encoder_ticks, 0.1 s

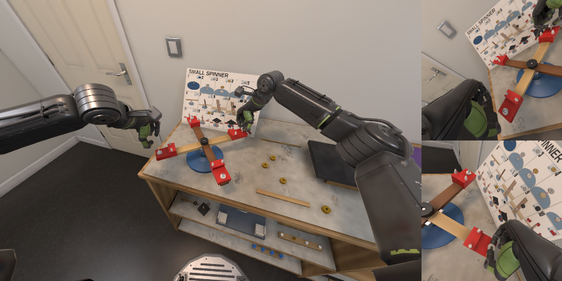R joints 87 25 -77 66 83 -80 20, 591 -110 124, -34 -1 -94, 87 38 -32, 3, tips 18 32 107, 18 58 108, 7 43 69, -9 41 61, -21 40 55. L joints 102 63 -88 126 70 -78 62, 449 221 179, 0 0 -100, -100 6 0, 15, tips 17 -25 106, 17 -68 108, 6 -43 74, -9 -40 66, -21 -39 59. Torso joints 384. Base. Head 3 44. Camera 106 5 518, 72 4 -69, 5 -100 0
3041,2332,1173,2803,2993,1137,2280,3,18,32,107,18,58,108,7,43,69,-9,41,61,-21,40,55,3211,2766,1042,3482,2841,1156,2751,15,17,-25,106,17,-68,108,6,-43,74,-9,-40,66,-21,-39,59,384,0,0,2048,2083,2543

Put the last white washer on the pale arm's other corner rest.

3037,2332,1173,2803,2991,1141,2280,1,18,34,106,19,56,107,7,43,69,-10,41,62,-21,40,56,3211,2766,1042,3482,2841,1156,2751,16,17,-25,106,17,-68,108,7,-43,74,-10,-40,66,-21,-39,60,384,0,0,2048,2083,2543
